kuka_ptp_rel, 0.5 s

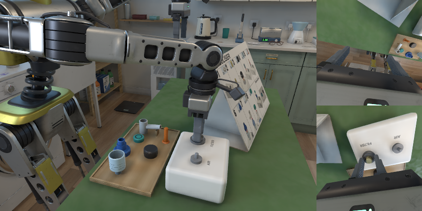R joints 89 7 -102 47 -83 81 -141, 581 -75 924, 0 0 -100, 0 -100 0, 31. L joints 129 51 -117 97 -66 92 -139, 441 268 1119, 0 0 -100, 0 -100 0, 110. Torso joints 433. Camera 638 -601 1251, -28 86 -43, 95 31 1

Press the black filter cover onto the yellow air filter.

R: PTP_REL {A1 3.02, A2 10.18, A3 -2.55, A4 24.46, A5 -0.94, A6 -2.57, A7 13.85}
R: GRIP(63.3)
L: PTP_REL {A1 -0.16, A2 0.16, A3 -0.11, A4 0.31, A5 -0.19, A6 -0.30, A7 0.10}
SET_torso({t1 2.5})
